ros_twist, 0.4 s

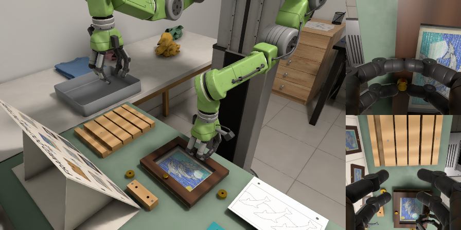R 478 -145 261, -1 0 -100, -100 1 1, 38, tips 18 -27 146, 18 27 146, -18 27 146, -18 -27 147. L 372 158 41, 0 0 -100, 100 0 0, 0, tips 19 7 130, 18 -6 130, -18 -14 129, -18 12 129. Base. Camera 866 480 610, -60 -56 -58, -68 73 0

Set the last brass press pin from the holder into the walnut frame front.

right_twist: {linear: {x: 0.000, y: 0.000, z: 0.000}, angular: {x: 0.00, y: 0.00, z: 0.00}}
right_gripper: {position: 0.038}
right_thumb: {thumb_x: 0.000, thumb_y: 0.000, thumb_z: 0.000}
right_index: {index_x: 0.000, index_y: 0.000, index_z: 0.000}
right_middle: {middle_x: 0.000, middle_y: 0.000, middle_z: 0.000}
right_ring: {ring_x: 0.000, ring_y: 0.000, ring_z: 0.000}
left_twist: {linear: {x: 0.000, y: 0.000, z: 0.000}, angular: {x: 0.00, y: 0.00, z: 0.00}}
left_gripper: {position: 0.014}
left_thumb: {thumb_x: 0.000, thumb_y: 0.023, thumb_z: 0.004}
left_index: {index_x: 0.000, index_y: -0.030, index_z: 0.006}
left_middle: {middle_x: 0.000, middle_y: -0.009, middle_z: 0.003}
left_ring: {ring_x: 0.000, ring_y: 0.013, ring_z: 0.004}
cmd_vel: {linear: {x: 0.000, y: 0.000}, angular: {z: 0.000}}
